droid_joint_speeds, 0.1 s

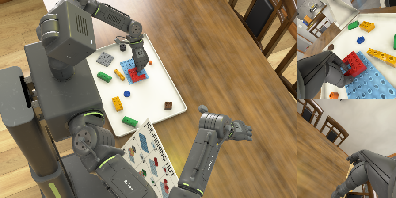R joints 123 74 -112 121 75 -69 50, 489 -296 1196, 0 0 -100, 100 0 0, 81, tips 13 -10 103, 18 89 104, 3 90 105, -11 90 102, -24 88 86. L joints 35 58 -73 78 113 -47 -93, 399 291 791, -1 1 -100, -5 100 1, 4, tips 13 -27 104, 13 -49 105, 5 -38 53, -8 -36 47, -19 -35 42. Torso joints 836. Base. Camera 21 -676 2377, 20 44 -88, 93 -36 3

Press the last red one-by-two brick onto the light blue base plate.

[0.00, 0.00, 0.00, 0.00, 0.00, 0.00, 0.00, 0.00, 0.000, 0.000, 0.000, 0.000, 0.000, 0.000, 0.000, 0.000, 0.000, 0.000, 0.000, 0.000, 0.000, 0.000, 0.000, 0.00, 0.00, 0.00, 0.00, 0.00, 0.00, 0.00, 1.00, 0.000, 0.000, 0.000, 0.000, 0.000, 0.000, 0.000, 0.000, 0.000, 0.000, 0.000, 0.000, 0.000, 0.000, 0.000, 0.000, 0.000, 0.000, 0.00]
